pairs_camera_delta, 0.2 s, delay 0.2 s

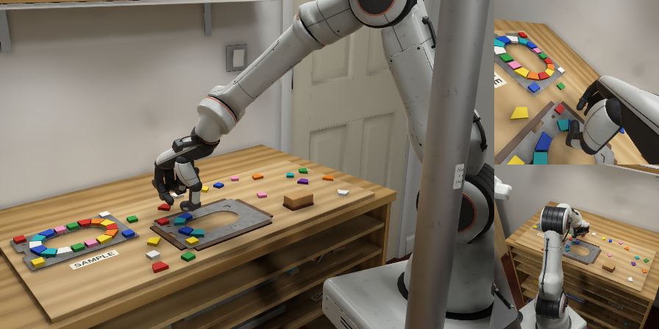R -166 105 1228, 1 94 33, -75 -21 62, 15, tips 24 41 154, 24 93 156, 9 61 105, -14 57 94, -30 55 85. Base. Camera 550, -1 -94 -33

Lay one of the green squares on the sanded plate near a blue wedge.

position x=-79 y=+2 z=+0 rotation rx=+0.2 ry=+11.6 rz=+4.1 grip=-1 thumb thumb_x=+0 thumb_y=+0 thumb_z=+0 index index_x=+0 index_y=-1 index_z=+0 middle middle_x=+0 middle_y=+0 middle_z=+0 ring ring_x=+0 ring_y=+0 ring_z=-1 little little_x=+1 little_y=+0 little_z=+0 | base forward=+0 left=+0 turn_left=+0.0
